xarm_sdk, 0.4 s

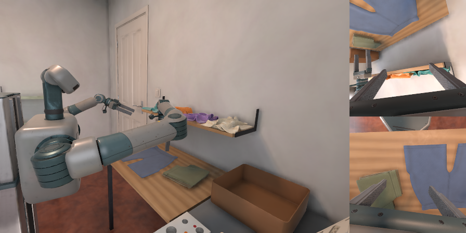R 595 98 177, 0 0 -100, 0 100 0, 128. L 508 484 335, 84 -39 -37, 42 91 1, 128. Base. Camera 135 -832 564, 50 85 -19, 87 -50 4
right.set_servo_cartesian([594.9, 98.1, 177.1, 179.8, -0.2, 180.0])
right.set_gripper_position(850)
left.set_servo_cartesian([508.1, 484.3, 335.3, 179.0, 68.0, 154.0])
left.set_gripper_position(850)
base.move(0.0, 0.0, 0.0)

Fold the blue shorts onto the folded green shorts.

right.set_servo_cartesian([593.0, 104.0, 176.9, 180.2, -0.1, 180.0])
left.set_servo_cartesian([506.9, 491.6, 332.5, 179.7, 68.1, 154.7])
base.move(-11.4, 80.1, 5.1)
